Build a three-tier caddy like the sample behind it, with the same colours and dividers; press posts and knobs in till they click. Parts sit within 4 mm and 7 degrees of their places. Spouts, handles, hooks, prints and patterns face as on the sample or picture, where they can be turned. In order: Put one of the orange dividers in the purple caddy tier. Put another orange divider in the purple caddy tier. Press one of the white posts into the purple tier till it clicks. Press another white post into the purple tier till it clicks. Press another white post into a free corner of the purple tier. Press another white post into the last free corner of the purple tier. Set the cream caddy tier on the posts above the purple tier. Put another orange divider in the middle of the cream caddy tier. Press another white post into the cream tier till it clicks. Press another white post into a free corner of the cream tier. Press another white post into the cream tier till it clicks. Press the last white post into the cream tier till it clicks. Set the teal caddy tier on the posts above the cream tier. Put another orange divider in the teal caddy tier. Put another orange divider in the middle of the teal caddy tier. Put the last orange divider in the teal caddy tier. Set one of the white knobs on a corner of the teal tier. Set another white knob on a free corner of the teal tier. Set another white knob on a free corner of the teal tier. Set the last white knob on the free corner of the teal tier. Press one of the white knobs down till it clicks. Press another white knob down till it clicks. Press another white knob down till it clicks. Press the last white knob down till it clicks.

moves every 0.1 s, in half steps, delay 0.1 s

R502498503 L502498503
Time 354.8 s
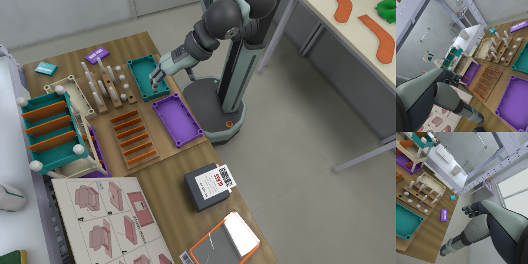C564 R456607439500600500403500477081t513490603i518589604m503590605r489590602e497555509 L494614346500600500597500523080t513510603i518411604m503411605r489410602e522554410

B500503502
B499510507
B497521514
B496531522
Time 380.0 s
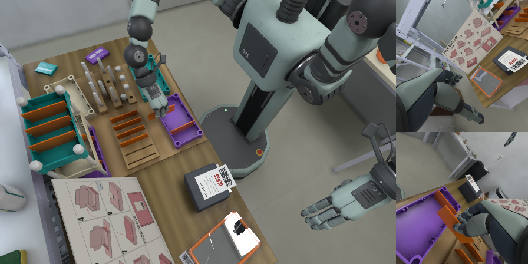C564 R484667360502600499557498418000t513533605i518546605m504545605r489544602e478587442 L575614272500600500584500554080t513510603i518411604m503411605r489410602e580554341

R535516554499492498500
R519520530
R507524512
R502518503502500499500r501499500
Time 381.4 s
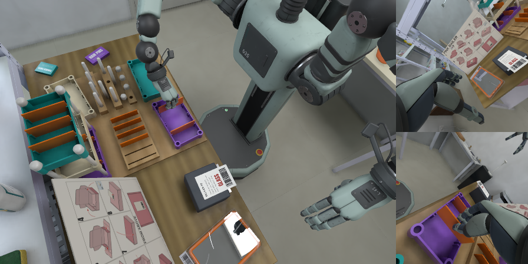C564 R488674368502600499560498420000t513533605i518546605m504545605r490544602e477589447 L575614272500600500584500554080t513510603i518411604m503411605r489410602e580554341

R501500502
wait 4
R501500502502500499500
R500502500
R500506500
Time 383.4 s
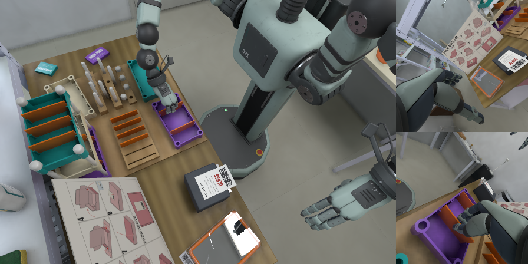C564 R488681368503600500560498420000t513533605i518546605m504545605r490544602e475592444 L575614272500600500584500554080t513510603i518411604m503411605r489410602e580554341

hold
Rt500504498i500498499m500499499
Rt500501500i500499500m500499500
Rt500499500i500501500m500501500r500501500
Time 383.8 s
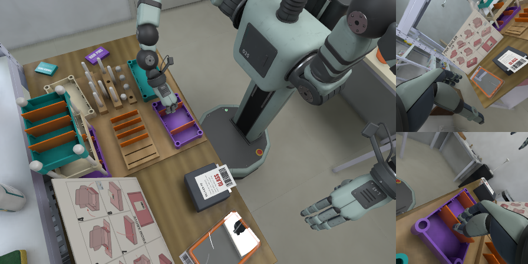C564 R488681368503600500560498420000t513533605i518546605m504545605r490544602e475592444 L575614272500600500584500554080t513510603i518411604m503411605r489410602e580554341

hold
Rt500499500i500501500m500502500r500502500
Rt500499500i500502500m500502500r500502500
Rt500495500i500505500m500505500r500505500
Rt500494500i500506500m500506500r500508500
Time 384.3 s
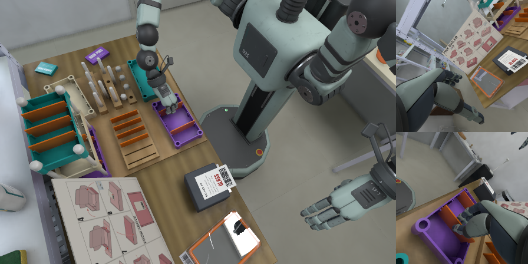C564 R488681368503600500560499420005t513530605i518548605m504548605r490546602e475593444 L575614272500600500584500554080t513510603i518411604m503411605r489410602e580554341

hold
Rm500503500
hold
hold
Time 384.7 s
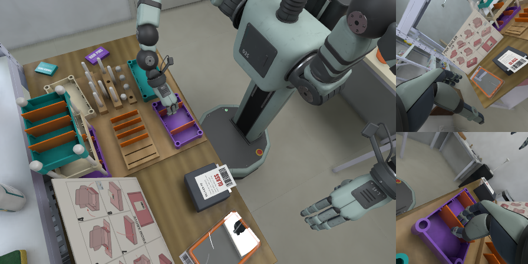C564 R488681368503600500560498420015t513526605i518553605m504553605r490553602e475593444 L575614272500600500584500554080t513510603i518411604m503411605r489410602e580554341

R501494502
R501482502
R499470503
R494458506e507484517
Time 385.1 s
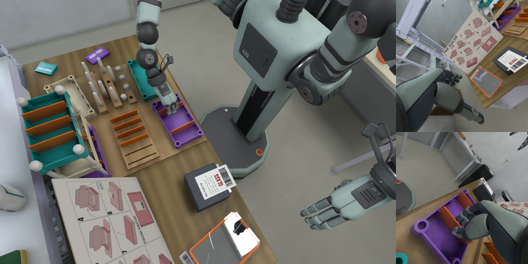C564 R488677368503600500560499420015t513525605i518553605m504553605r490553602e476591445 L575614272500600500584500554080t513510603i518411604m503411605r489410602e580554341

R479456512t500498500i500502500m500502500r500503500e507486524
R456466524501504502500t500496500i500504500m500505500r500505500e505490529
R435474536501506502500i500504500
R420474545500506500500
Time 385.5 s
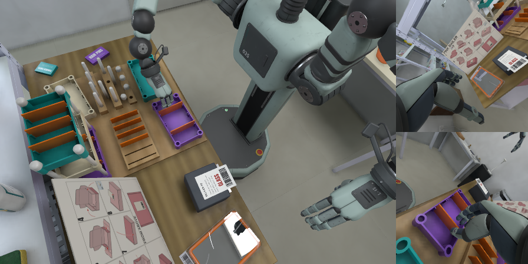C564 R480671372502600501558499418021t513523605i518556605m504557605r490557602e477588451 L575614272500600500584500554080t513510603i518411604m503411605r489410602e580554341

R413474549500506500500
R408472549499508503500
R408472549499508503500
R408472549501508502500
